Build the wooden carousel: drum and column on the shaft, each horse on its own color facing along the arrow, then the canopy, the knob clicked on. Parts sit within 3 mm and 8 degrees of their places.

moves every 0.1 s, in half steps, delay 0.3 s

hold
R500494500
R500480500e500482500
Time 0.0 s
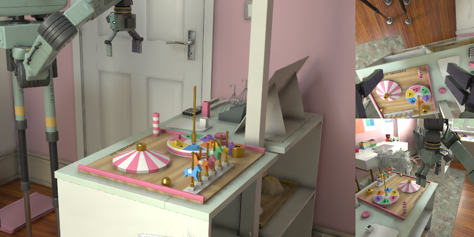C517 R456581712500600500569500572120e413552639

R500466500e500464500
R500458500e500456500
R500462500e500460498
R500474500e500472498
hold
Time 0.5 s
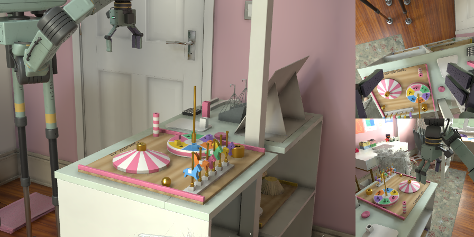C517 R456575712500600500569500573120e413548639

hold
hold
hold
hold
B502499500
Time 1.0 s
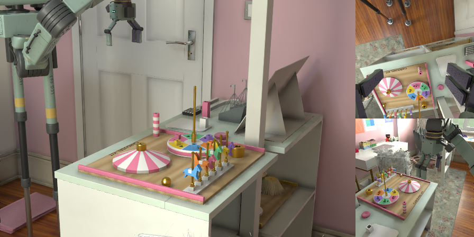C517 R456571712500600500569500572120e413542639

B512497500
B526493500
B540490500
B551487500
B555486500
B555486500
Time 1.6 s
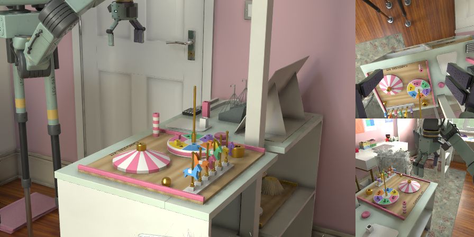C517 R459571706500600500569500573120e416542635

B550487500
B539490500
B525493500
B511497500
hold
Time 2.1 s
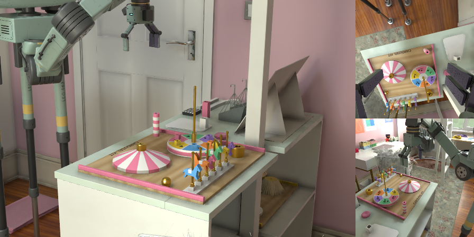C517 R475571681500600500569500572120e431542610

hold
hold
hold
hold
hold
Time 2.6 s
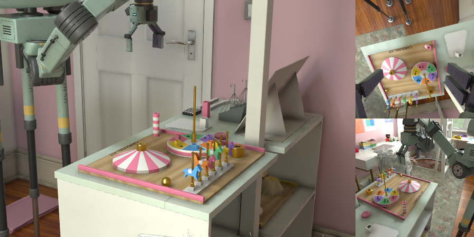C517 R477571678500600500569500573120e435542604

R508488497502506502460
R521478491504512503460
R544472480507522507460
R569472469511534509460
R586488461515544510460
R594504458517548510467
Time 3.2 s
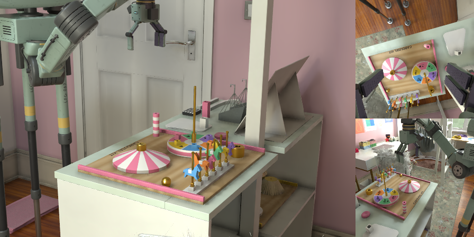C517 R479569677499600502572500569117e435541605

R598520458521552509500
R596532460523556505500
R594544460523558503500
R590554461524560501500
R586562463526562499500e495542472
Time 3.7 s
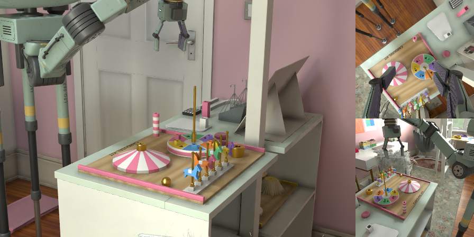C517 R502567667492598518593500536075e440544607

R582566464528562497500
R580572466527564493500
R577576468525564489500
R571580469522562485500
R565582472522560483500
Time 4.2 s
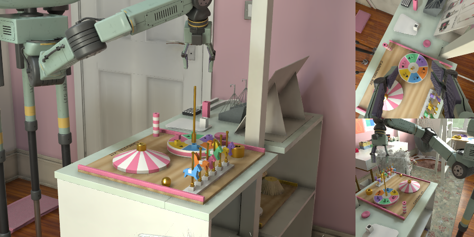C517 R525581657507591541598501482070e441555601

R561588472520560481500
R557592475518558482500
R550596478516556480500
R542598481513554478500
R531590486510544481500
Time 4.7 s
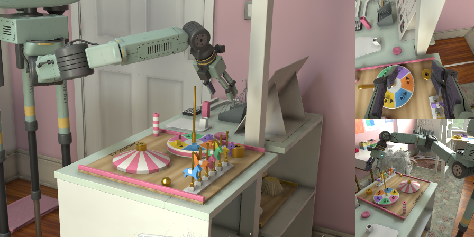C517 R544603649542579545573500432070e434568592

R521586491508538483500
R510566497504528487500
R502546502503518492500
R500526504503510496500
R500510502502504498500
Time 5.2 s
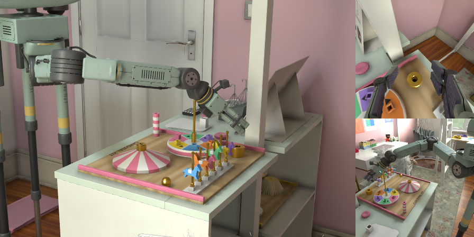C517 R555628643571565527536499407070e431570590

hold
hold
hold
hold
hold
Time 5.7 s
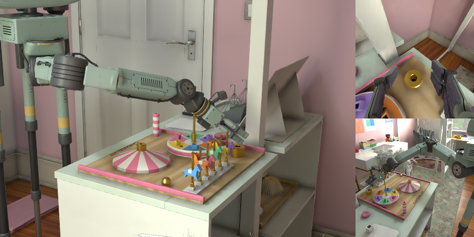C517 R555634644576562522528500404070e431574589

R498500502
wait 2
R502516500
R502532500
R502546502e510530501
R502548502
R500540500
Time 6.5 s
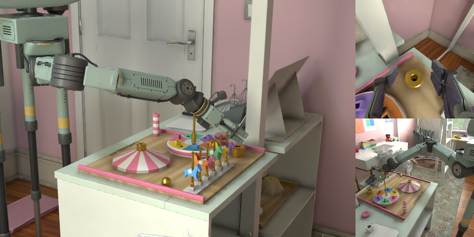C517 R555635644576562522528500404070e431575589

R500528498500500500460
R500514498500500500460
R500506500500500500460
R500502500500500500460
R500500500500500500460
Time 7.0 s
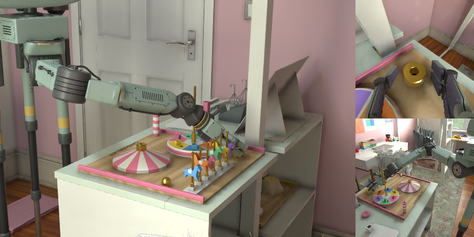C517 R556646644576562522528500404069e433583589

R500500500500500500460
R500500500500500500490
R500500500500500500490
R500500500500500500490
hold
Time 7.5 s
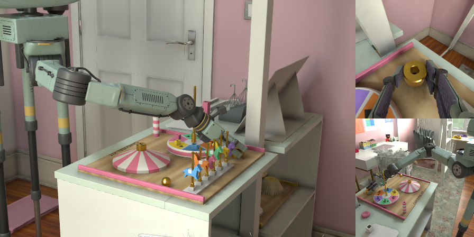C517 R556646644576562522528500404047e433584589

hold
R500486500
R498468500
R492440503500498500500e490442501
R487418506500494500500
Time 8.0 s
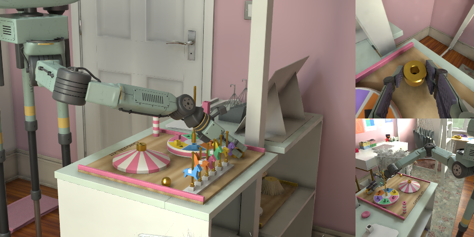C517 R556646644576562522528500404046e433584589

R477402511500490500500
R468396516500488500500
R462400517500486500500
R458404519500484500500
R454406520500484500500
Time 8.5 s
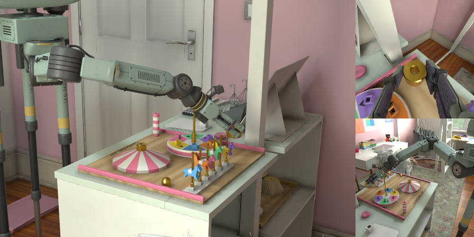C517 R552627646575561526533500406046e429569590

R450404520500484500500
R448408523500484500500
R445412525500484500500
R441422527502486500500
R437434526502488500500
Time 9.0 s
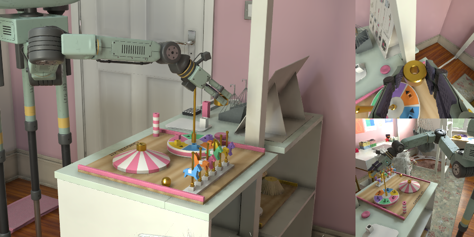C517 R539601651571562535545499411046e417556589

R440460523500490500500
R450488520
R465510514500496500500
R477518509
R490514503
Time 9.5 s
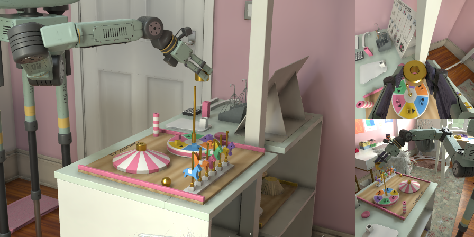C517 R524585657567561542554499416046e405554588

hold
R500500500
hold
R500502500
R500510500502500502500
R500520500
R500536500
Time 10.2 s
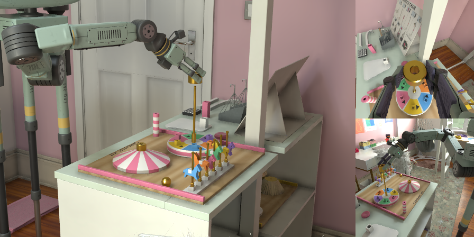C517 R519587659566561543555499417046e401555587

R500550500
R500568500
R500584500
R500588500
R498590500
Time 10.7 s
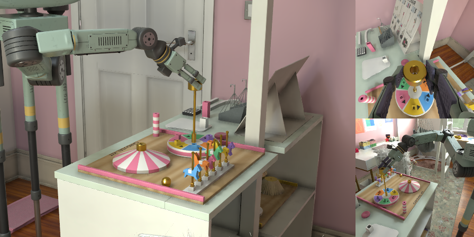C517 R519595659566561544555500417046e401557586

R498590498
R500588498
R500576500
R500558500
R498538500
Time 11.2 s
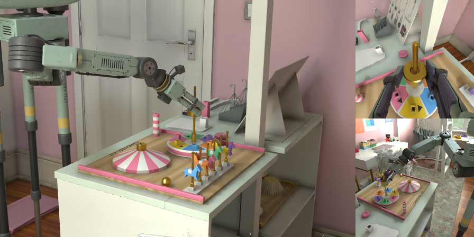C517 R519618659566561544555500417046e404562585

R500530500
R500534500
R498542500
R500536500
R500522500
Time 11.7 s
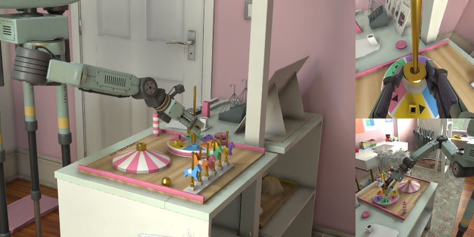C517 R520632659566561544555500417046e408569583

R500510500
hold
hold
R500500500500500500517
hold
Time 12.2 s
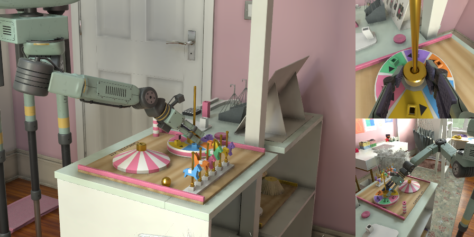C517 R519640659566561544555500417046e408576582

R500498500
R498496498
R491490495
R482482488e482466504
R469470480e465446506
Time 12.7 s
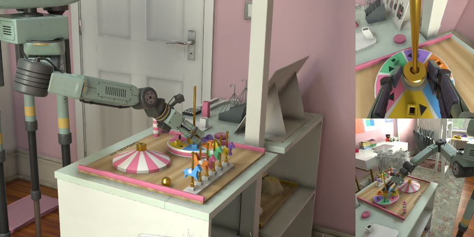C517 R519640659566561544555500417058e408576582

R461464475500500500483e446440507
R464468482500498500500e455458508
R473478497500494500500
R468478522500486500500
R457472542500476500500
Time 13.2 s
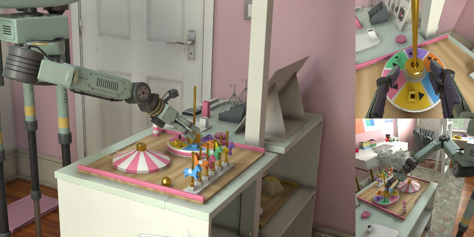C517 R513634655566561544555500417063e400566583

R445462561500466500500
R443458574500458500500
R446456583500452502500
R452458587502450502500
R461466589502452500500
